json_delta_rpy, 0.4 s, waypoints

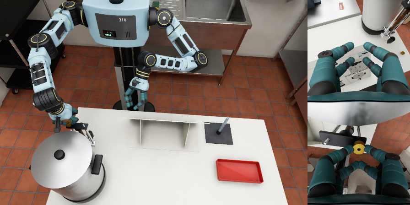R 579 -157 1201, -21 -4 -98, 17 -99 0, 17, tips 19 -16 129, 19 17 130, -19 5 125, -19 -4 125. L 485 119 1200, 67 -24 -70, -34 -94 0, 17, tips 19 17 131, 19 -17 131, -19 -17 131, -19 17 131. Base. Camera 1004 223 1984, -57 -1 -82, -6 100 3

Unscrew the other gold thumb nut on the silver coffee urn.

{"right": {"position": {"x": 12.3, "y": -13.9, "z": 1.4}, "rotation": {"roll": 0.0, "pitch": -0.3, "yaw": 63.4}, "grip": 0.02, "thumb": {"thumb_x": 0.0, "thumb_y": 34.1, "thumb_z": -22.0}, "index": {"index_x": 0.0, "index_y": -48.5, "index_z": -42.5}, "middle": {"middle_x": 0.0, "middle_y": -34.1, "middle_z": -31.7}, "ring": {"ring_x": 0.0, "ring_y": 34.1, "ring_z": -31.7}}, "left": {"position": {"x": 0.2, "y": -0.3, "z": 0.0}, "thumb": {"thumb_x": 0.0, "thumb_y": 0.2, "thumb_z": 0.1}, "index": {"index_x": 0.0, "index_y": 0.0, "index_z": 0.3}, "middle": {"middle_x": 0.0, "middle_y": 0.0, "middle_z": 0.3}, "ring": {"ring_x": 0.0, "ring_y": 0.0, "ring_z": 0.3}}}
